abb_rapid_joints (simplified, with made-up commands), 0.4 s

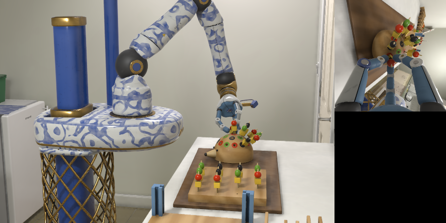R joints -36 42 2 121 122 -65 17, 406 31 91, 18 -81 -56, -43 -58 69, 14, tips 0 -13 146, 13 8 146, -14 9 146. Torso joints 571. Base. Camera 558 -1656 503, -22 96 -20, 98 22 -1
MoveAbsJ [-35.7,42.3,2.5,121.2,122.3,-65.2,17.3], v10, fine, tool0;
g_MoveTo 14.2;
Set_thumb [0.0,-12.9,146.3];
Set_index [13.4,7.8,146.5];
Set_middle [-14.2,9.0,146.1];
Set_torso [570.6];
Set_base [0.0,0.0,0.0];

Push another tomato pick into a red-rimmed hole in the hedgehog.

MoveAbsJ [-35.7,42.3,2.4,121.2,122.2,-65.1,17.3], v10, fine, tool0;
g_MoveTo 0.0;
Set_thumb [-1.0,-7.7,144.1];
Set_index [9.1,5.5,144.0];
Set_middle [-6.9,3.6,142.5];
Set_base [-0.1,-0.1,0.0];
